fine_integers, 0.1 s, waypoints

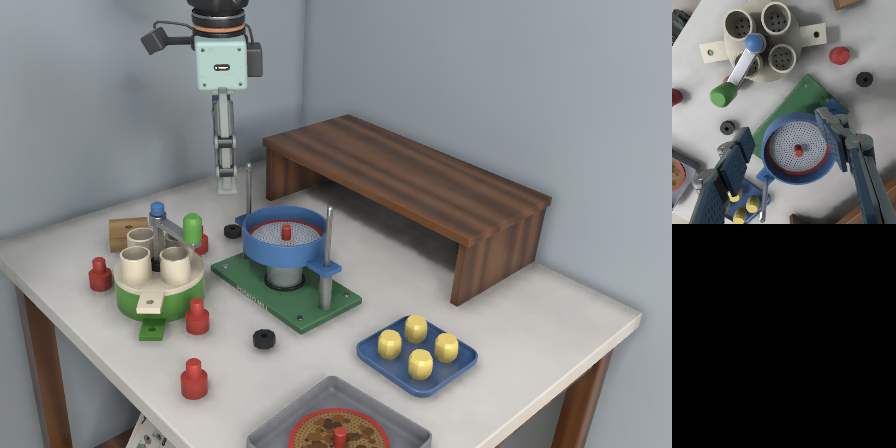R 506 59 200, 3 0 -100, 54 84 2, 70. Base. Camera -9 -680 607, 62 63 -48, 73 -68 6
50621,5919,20019,8724,29866,118,7046,0,0,0

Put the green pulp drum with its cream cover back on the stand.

44722,9361,18118,14439,27791,68,11746,6,18,0
